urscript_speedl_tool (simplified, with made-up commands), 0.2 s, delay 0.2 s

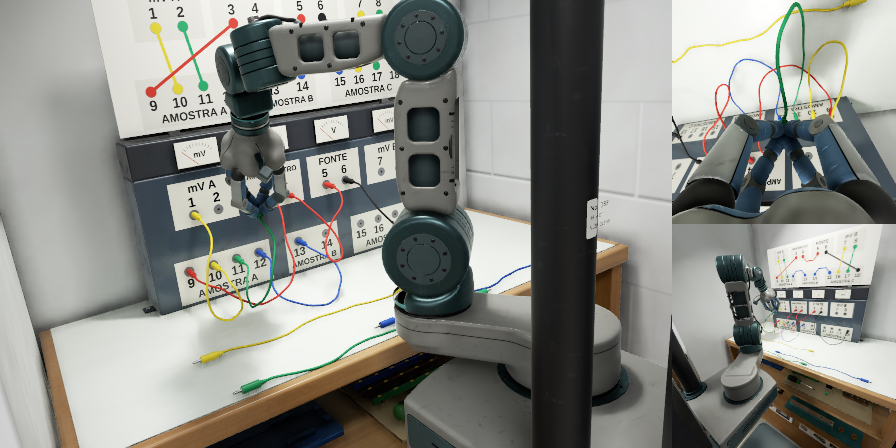R -163 226 939, -12 90 43, -87 -31 40, 1, tips 0 -12 157, 13 0 157, 0 8 156, -9 0 155. Base. Camera 441, -3 28 96, 99 10 0

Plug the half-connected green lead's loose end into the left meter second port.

speedl(in_tool([-0.046, 0.118, 0.080, -0.10, 0.11, -0.33]), a=5)
rq_move(255)
set_thumb([0.000, 0.000, 0.000])
set_index([0.000, 0.000, 0.000])
set_middle([0.000, 0.000, 0.000])
set_ring([0.000, 0.000, 0.000])
set_base([0.000, 0.000, 0.00])
